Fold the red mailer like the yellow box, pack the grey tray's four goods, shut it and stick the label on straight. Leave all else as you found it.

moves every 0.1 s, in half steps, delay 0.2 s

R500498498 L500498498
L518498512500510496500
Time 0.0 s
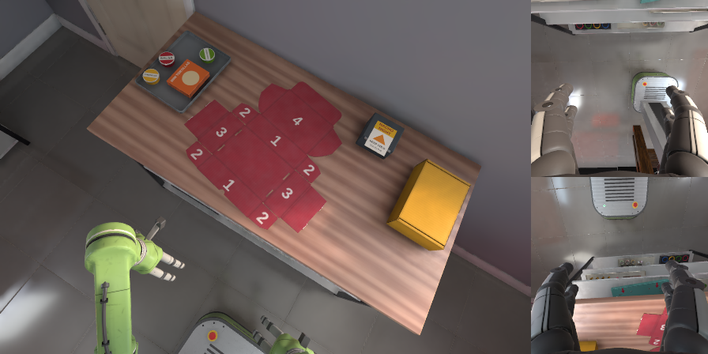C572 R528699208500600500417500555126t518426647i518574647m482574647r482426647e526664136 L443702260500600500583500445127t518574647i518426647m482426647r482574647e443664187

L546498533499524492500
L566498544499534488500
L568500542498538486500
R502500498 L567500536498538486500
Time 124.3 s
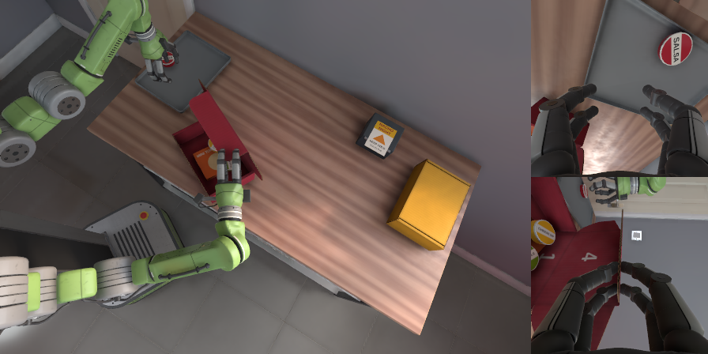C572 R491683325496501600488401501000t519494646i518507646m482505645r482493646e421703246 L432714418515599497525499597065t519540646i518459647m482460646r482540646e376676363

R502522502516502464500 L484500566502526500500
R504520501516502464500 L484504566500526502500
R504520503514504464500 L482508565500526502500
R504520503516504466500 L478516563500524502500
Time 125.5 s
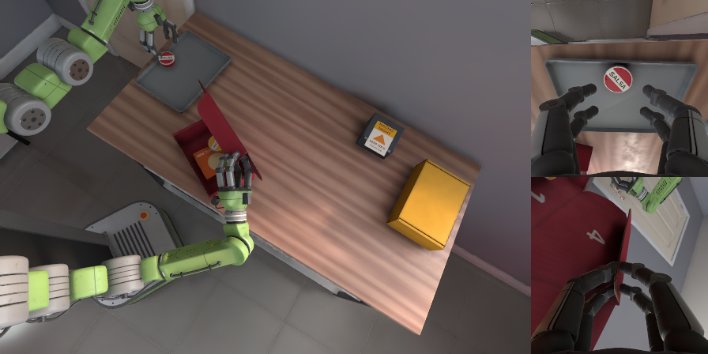C572 R493691326494476597434428478000t519494646i518506645m482505645r482492646e422709247 L424718443511599492556500583065t519540646i518459647m482460646r482540646e379672383

hold
L500498498
R500498498495500509500t500513493i500481490m500484491r500520489 L498514498
R498490496488500520500t500500499i500499500m500499500r500501500 L492544499
R498480496483498528500t500499500i500501500m500501500r500499500 L490566499
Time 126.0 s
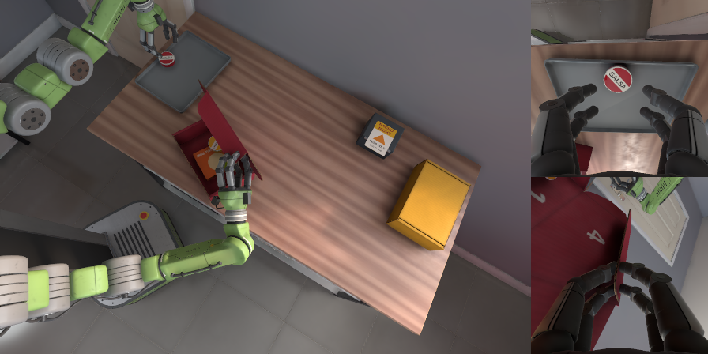C572 R493690326494477597435427479000t519493646i518506645m482505645r482492646e422709247 L424719444511599492556500583065t519540646i518459647m482460646r482540646e379672383

R498474496484498532500t500499500i500501500m500501500r500499500 L494568499
R500470498484498532500t500498500i500501500m500502500r500500499 L498556498
R500470500486496532500t500497500i500501499m500503500r500500499 L500540496
R504468501486496532500t500491500i500507499m500510500r500494498 L500520496t500495500i500505500m500505500r500495500
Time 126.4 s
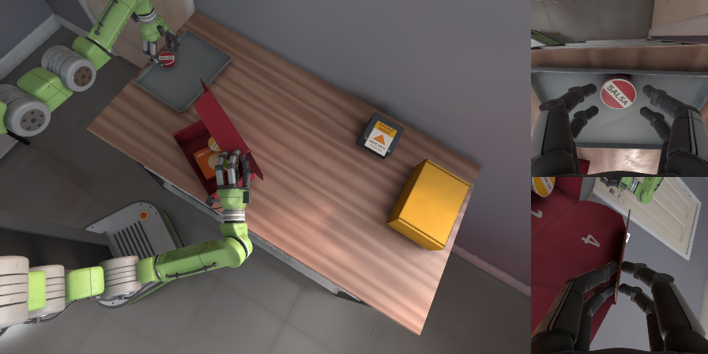C572 R493686326497487599453413487002t519491646i518510646m482506645r482488648e421707246 L423733444511599492556501583065t519540646i518459647m482460646r482540646e378679382

R506468503486498532500t500487500i500515499m500515501r500488498
R509468505486498532500t500487500i500517499m500515501r500486498 L498500498t500495500i500505500m500505500r500495500
R513470508486498534500i500514500r500490500 Lt500495500i500505500m500505500r500495500
R513476506489498528500i500504501r500497501 Lt500495500i500505500m500505500r500495500
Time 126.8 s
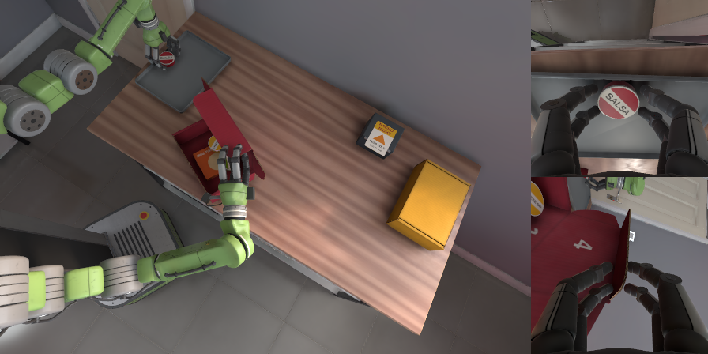C572 R494680327496497600475403496028t519479646i518523645m482520646r482477646e424703247 L423736444511599492556500583057t519535647i518462647m482464646r482536646e378681382

R506488503494500515500i500498501r500501501 Lt500495500i500505500m500505500r500495500
Lt500495500i500505500m500505500r500495500
Rm500501500r500502500 L500500498500500498500t500495500m500505500r500495500
Lt500495500i500505500m500500501r500495500
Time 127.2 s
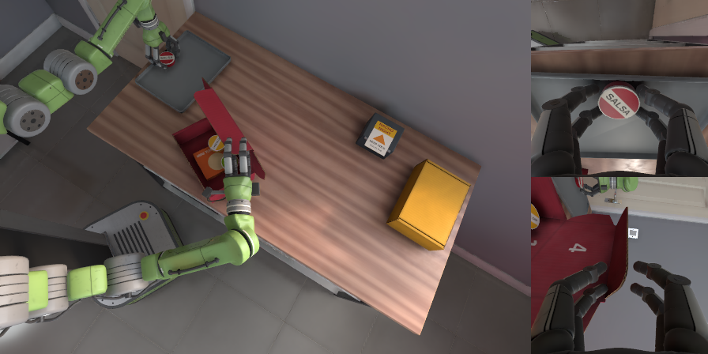C572 R496678328496501600488401501035t519475646i518526646m482524646r482474647e427700248 L423736444511599492556501583050t519529647i518464647m482469646r482531647e378680382

R498498498 Lt500501500i500505500r500501500
Lr500501500
Li500506500m500501499
hold
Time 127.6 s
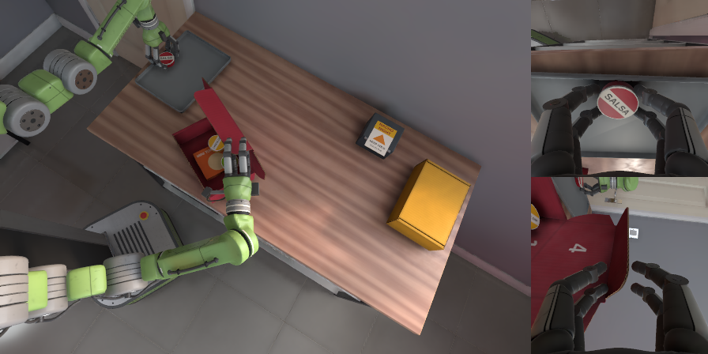C572 R496677328496501600488401501034t519475646i518525646m482525646r482474647e427700248 L423736444511599492556501583049t519528647i518464647m482468647r482530647e378680382

R500498498
Lt500499500i500502500m500502500r500499500
R502500498 Lt500495499i500507499m500507499r500493499
R500500498r500502500 Lt500492498i500513497m500512497r500488497
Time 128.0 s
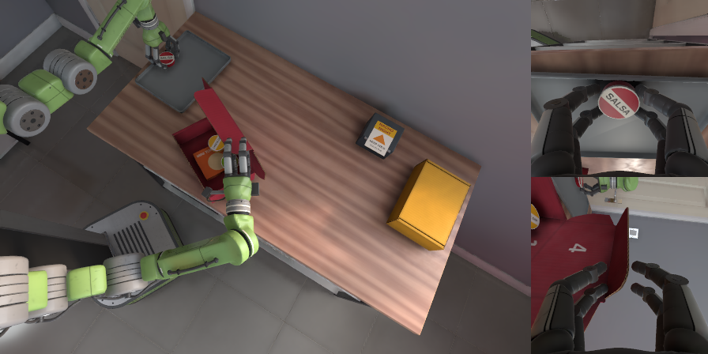C572 R496677328496501600488401501034t519475646i518525646m482525646r482474647e427700248 L423735443511599492556501583049t519529647i518465647m482469647r482530647e378680382

Lt500490497i500516496m500515496r500486496
R499498494r500501500 Li500510498
R499498478496500513500 L501496496
R501496458489500526500 L505494493r500490498
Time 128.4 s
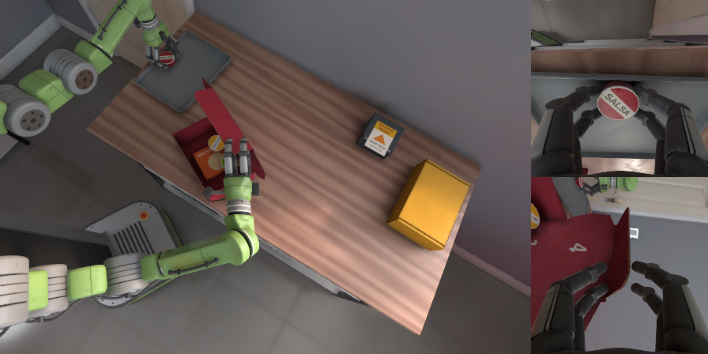C572 R496678328496501600488401501034t519475646i518525646m482525646r482475647e427700248 L423736444512599492556500583040t519526646i518470646m482471646r482526646e378681382

R502494431486500532500 L509484491
R506494415484500530500t500502500i500498500m500498500r500503500 L507468491
R519508425477498523500t500504500i500496500m500496500r500505500 L503438490500494500500
R532520446467498514500i500496500m500496500r500505500 L502416484500486500500
